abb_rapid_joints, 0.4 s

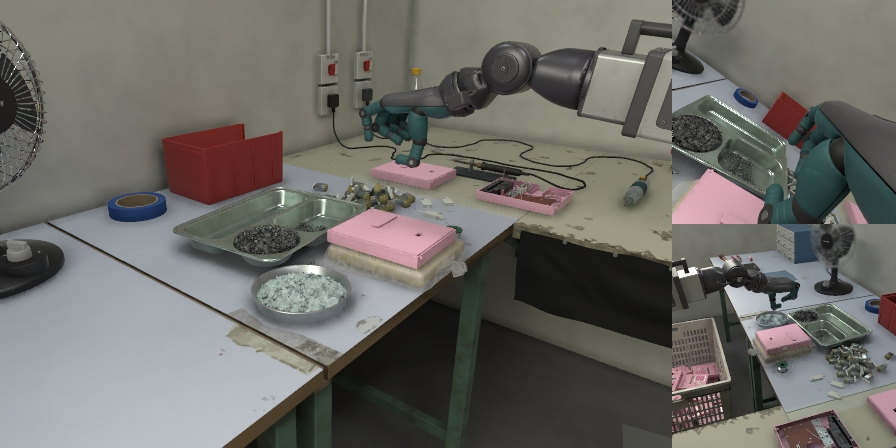R joints 42 96 34 3 -36 1, 584 -441 896, 34 -21 -92, 66 -64 39, 28, tips 16 15 107, 16 80 106, 6 36 86, -9 32 78, -18 32 70. Torso joints 481. Camera 747 348 1097, -11 -92 -37, -99 11 1
MoveAbsJ [41.5,96.1,34.4,3.1,-35.8,1.3], vmax, fine, tool0;
g_MoveTo 27.7;
Set_thumb [15.9,15.3,107.1];
Set_index [16.3,79.9,106.3];
Set_middle [6.3,36.3,86.4];
Set_ring [-8.5,31.5,78.3];
Set_little [-18.3,32.4,70.3];
Set_torso [480.5];

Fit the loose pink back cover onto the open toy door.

Stop;
